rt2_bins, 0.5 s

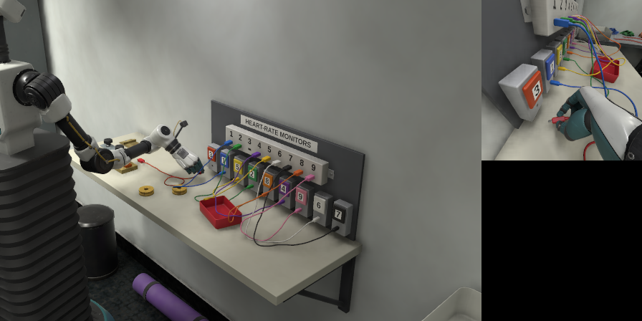R 535 -431 900, 51 -18 -84, -34 -94 0, 0, tips 10 36 123, 17 56 125, 7 45 62, -10 43 56, -22 42 51. Base. Camera -1085 -1590 1829, 79 47 -41, 51 -86 1

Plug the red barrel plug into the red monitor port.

0 124 129 111 128 129 148 255 130 128 128 128 128 128 128 128 128 128 128 128 128 128 128 128 128 128
